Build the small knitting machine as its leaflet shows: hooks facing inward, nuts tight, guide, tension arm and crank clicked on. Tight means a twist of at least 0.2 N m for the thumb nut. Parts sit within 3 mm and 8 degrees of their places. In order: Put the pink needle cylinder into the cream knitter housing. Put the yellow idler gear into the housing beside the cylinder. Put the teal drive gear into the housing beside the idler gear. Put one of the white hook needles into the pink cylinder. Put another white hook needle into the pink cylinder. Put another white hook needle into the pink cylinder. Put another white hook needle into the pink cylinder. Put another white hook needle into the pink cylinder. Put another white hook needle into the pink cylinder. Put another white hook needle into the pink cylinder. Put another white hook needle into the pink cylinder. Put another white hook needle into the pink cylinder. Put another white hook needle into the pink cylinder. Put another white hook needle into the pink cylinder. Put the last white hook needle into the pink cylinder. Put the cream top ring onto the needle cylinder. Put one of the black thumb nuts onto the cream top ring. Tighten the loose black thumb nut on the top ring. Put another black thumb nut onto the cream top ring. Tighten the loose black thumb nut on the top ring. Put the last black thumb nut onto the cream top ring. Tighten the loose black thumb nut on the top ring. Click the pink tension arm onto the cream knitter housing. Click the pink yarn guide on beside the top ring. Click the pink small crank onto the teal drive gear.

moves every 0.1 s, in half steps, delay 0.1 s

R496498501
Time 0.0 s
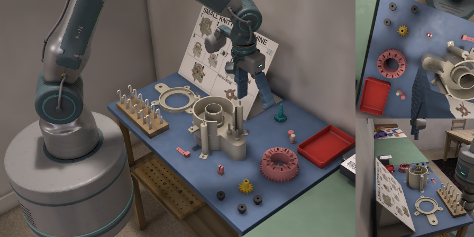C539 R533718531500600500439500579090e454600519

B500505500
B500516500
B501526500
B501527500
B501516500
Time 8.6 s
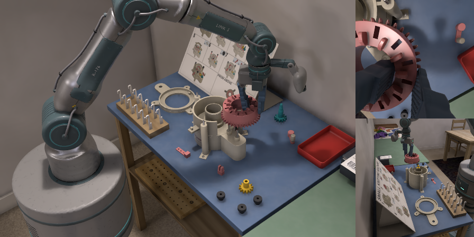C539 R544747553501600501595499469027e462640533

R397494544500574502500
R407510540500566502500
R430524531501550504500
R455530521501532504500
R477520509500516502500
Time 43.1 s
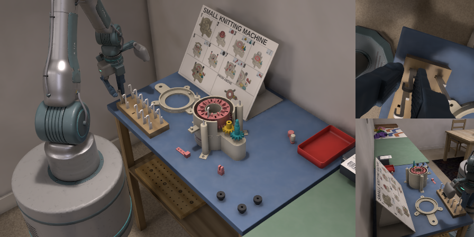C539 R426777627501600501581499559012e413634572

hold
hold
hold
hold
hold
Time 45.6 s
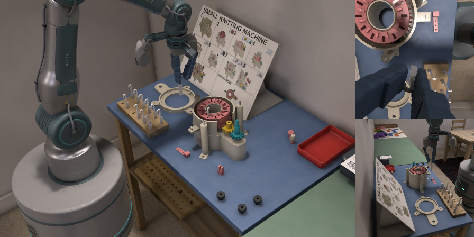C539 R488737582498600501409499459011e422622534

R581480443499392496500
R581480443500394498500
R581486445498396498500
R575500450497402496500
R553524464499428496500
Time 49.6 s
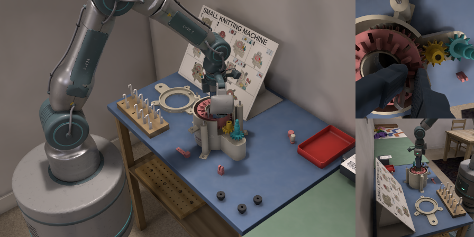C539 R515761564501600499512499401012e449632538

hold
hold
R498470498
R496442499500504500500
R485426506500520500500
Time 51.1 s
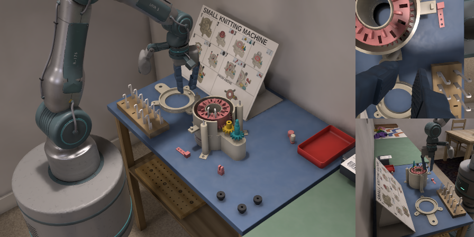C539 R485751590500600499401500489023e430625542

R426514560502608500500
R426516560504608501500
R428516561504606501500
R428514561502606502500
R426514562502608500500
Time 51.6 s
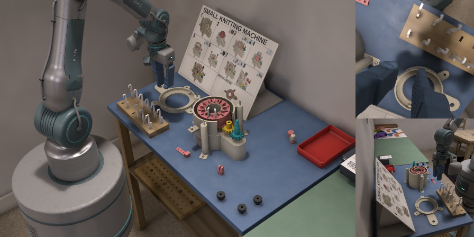C539 R467755607500600500436500577023e425626549

R426514562502608500500
R426516562504608499500
R428516559504608499500
R428516559502606502500
R430516559502604502500
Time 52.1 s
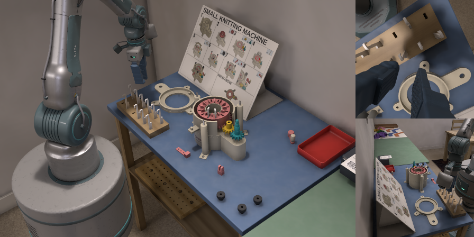C539 R448759623501600500530499595023e420629559

R435520554502596500500
R453532537502570500500
R472542518502540500500
R491530505502516502500
hold
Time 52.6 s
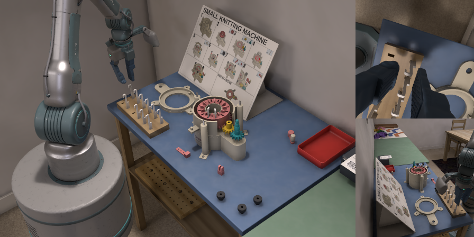C539 R436767634502600500580499560023e416634570

hold
hold
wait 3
R501498496
hold
hold
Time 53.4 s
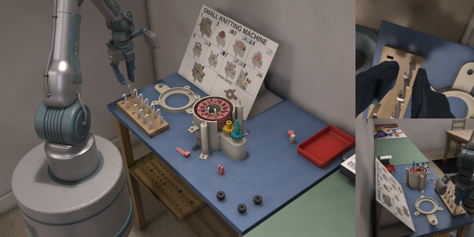C539 R436768634501600501581499559023e417634571

hold
R500520498
R500542498502502500500
R499544496
R497528494
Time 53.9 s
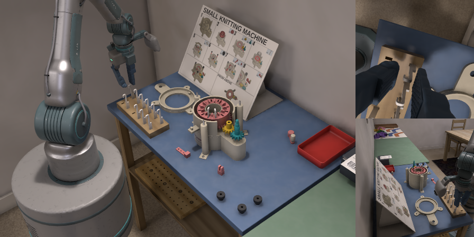C539 R436771634501600501581499559023e418636574

R497512494
hold
hold
R500498498500500500477
hold
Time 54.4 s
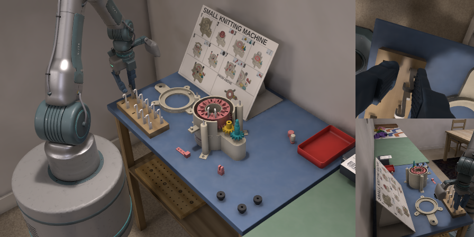C539 R436777634501600501582498558023e418638576

hold
hold
hold
hold
hold
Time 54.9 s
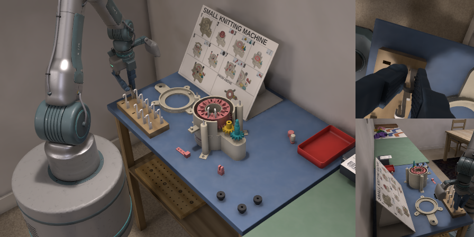C539 R436777634501600501582499558011e418638576

R500468498
R501438496
R509410491502504500500
R520398483500510500500
R538396468498520500500
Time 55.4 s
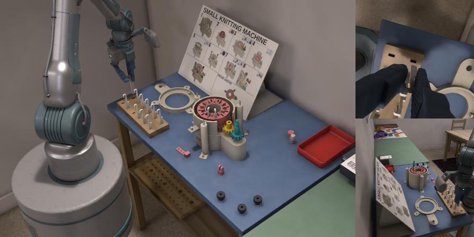C539 R437764633501600502583498556011e417633568

R556408453498530500500
R578432438500542500500
R592458428498548500500
R598472423498552500500
R600478422498552498500
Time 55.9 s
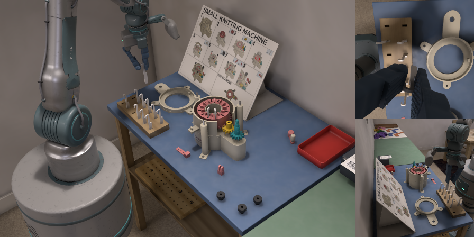C539 R455745618500600502597499525011e418625550

R599476420498552498500
R599478420498552498500
R601478420498552498500
R602478422498552498500
R599478420498552498500
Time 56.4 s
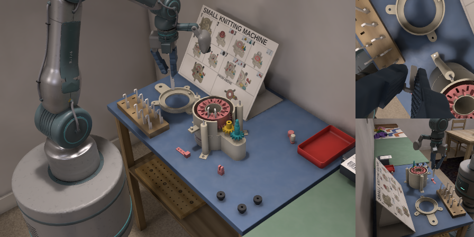C539 R481740598500600501598500478011e423623541

R600478422498552498500
R599478420498552498500
R600478422496552499500
R598482423496552499500
R594490425498550498500
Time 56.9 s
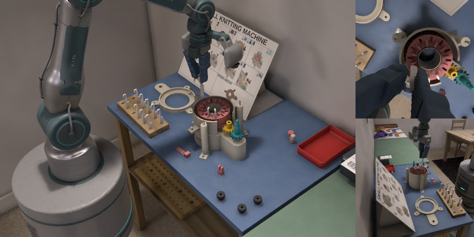C539 R505734579500600501580500439011e432625536

R570516443500538498500
R543542465498524498500
R518554485
R504550497
R498530498
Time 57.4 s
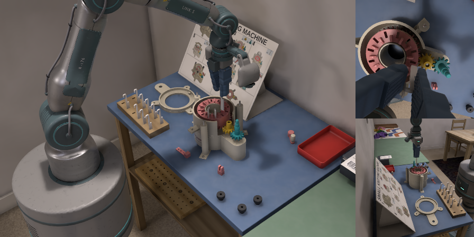C539 R521742566500600499559499419011e443629536

hold
hold
R496498501
R496500501500502500500
R496506503502502500500
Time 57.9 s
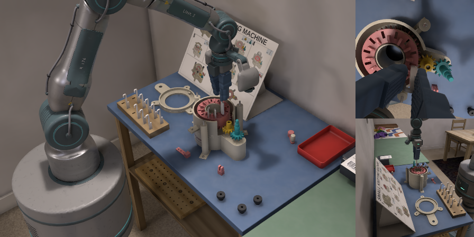C539 R520745566501600499559499419011e445630536

R496512503502504500500
R496514501
R498512500
hold
hold
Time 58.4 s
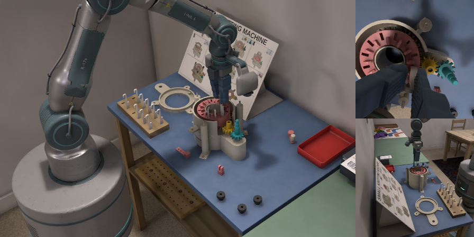C539 R520748567501600500557499418011e446630537

hold
hold
hold
R496498501
R494498501
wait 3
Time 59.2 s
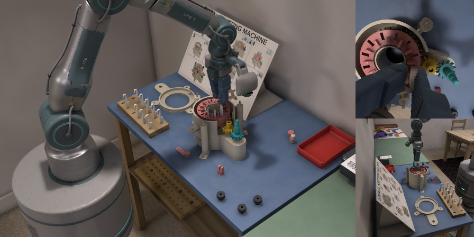C539 R520748567501600500557499418011e446630537

R498514500
R498532500
R498544500
R498544500500498500500
R498536500
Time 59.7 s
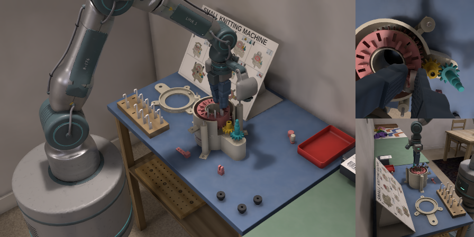C539 R520753567501600500557500418011e449632538

R498526500
R496514501
R496506501500500498510
R498500500500500498508
R498498498
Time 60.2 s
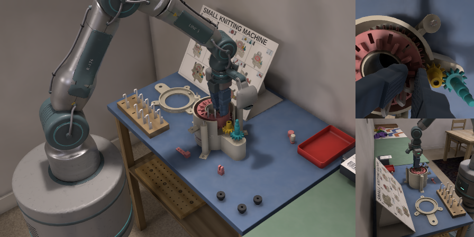C539 R520761567501600500558499418011e452634540

R498498498
hold
hold
R500470498
R496444499500498500500
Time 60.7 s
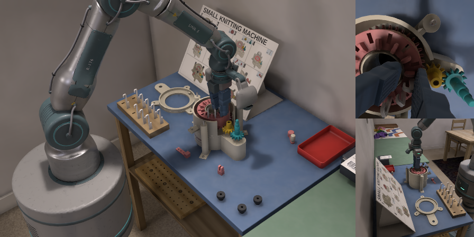C539 R520761567501600500558499418019e452634540

R477432508502488500500
R451440522500474500503
R420464536500456500500
R400494545500442500500
R390514549500436502500
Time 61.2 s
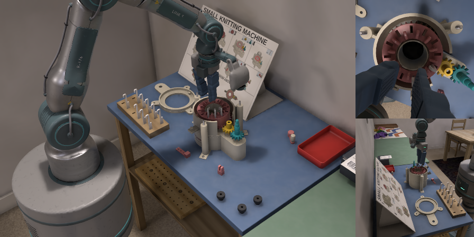C539 R508748572502600500576499435022e440628537

R390520549500436502500
R390524549500438500500
R390526549500438500500
R390526549500436502500
R390526549500436502500
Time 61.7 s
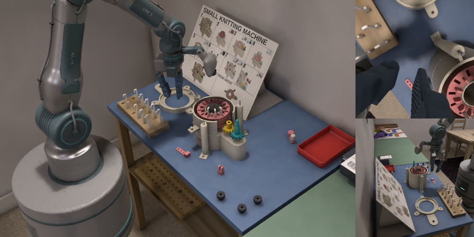C539 R483753584502600500598498482022e427624540

R390526549502438502500
R390526549502438502500
R392526547503440504500
R399528543501444504500
R428536533502458502500
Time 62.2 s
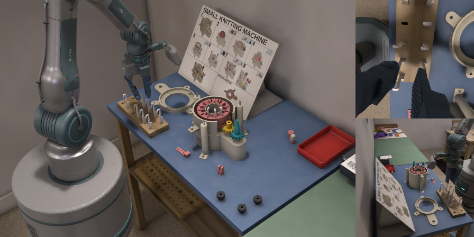C539 R451761599502600500590498543022e419624546

R456542519502474502500
R481528507
hold
R498498498502500502500
hold
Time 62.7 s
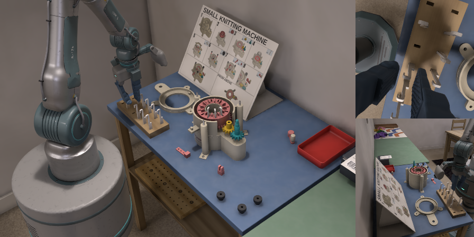C539 R443768603502600501582498557022e418626553

hold
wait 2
R502498498
hold
R501498496
hold
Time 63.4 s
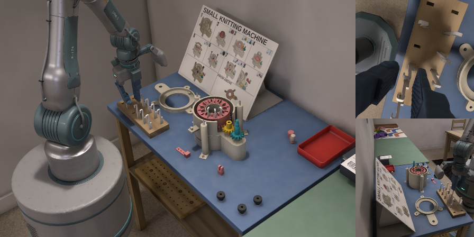C539 R444768603501600501582498557022e418626553

hold
hold
R500522498500498500500
R499544496
R499544496
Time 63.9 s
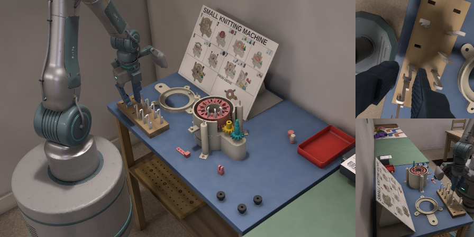C539 R444772603501600501581498558022e419627554

R497528496
R497512494
R497502496500498500500
hold
R500498498500500500477
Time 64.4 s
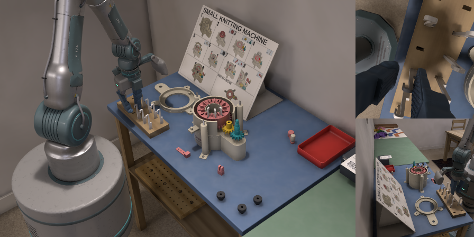C539 R443777602501600501581499558022e422630560

hold
hold
hold
hold
hold
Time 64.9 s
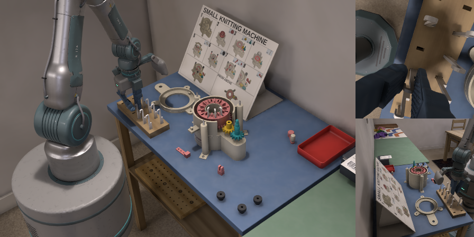C539 R443777602501600501581499558012e422630560

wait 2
R500472498
R502444498
R515418492500506500500
R532406485500512500500
R553404478500520500500
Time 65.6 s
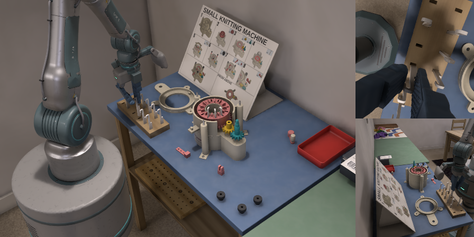C539 R444770602501600501581499558011e418626552

R569414474500526500500
R586434467498534500500
R600452463498538498500
R607464460498540498500
R609468457498540498500
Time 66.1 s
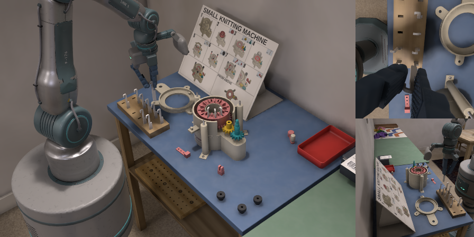C539 R464748595500600501594499535011e417622538

R609470457498540498500
R609472457498542498500
R609474457498542498500
R611478459500542498500
R611486459500542498500
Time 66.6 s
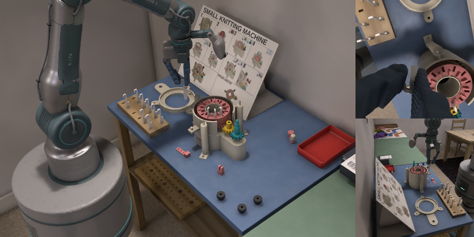C539 R489741585500600501600500502011e427624537

R611494457498540498500
R605500460498540498500
R594508464497536496500
R559526477499524496500
R527540490500510498500
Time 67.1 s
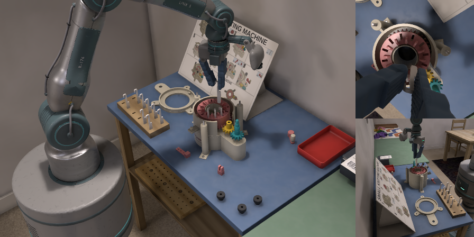C539 R520739573500600500593500463011e443629538

R506530497
hold
hold
hold
hold
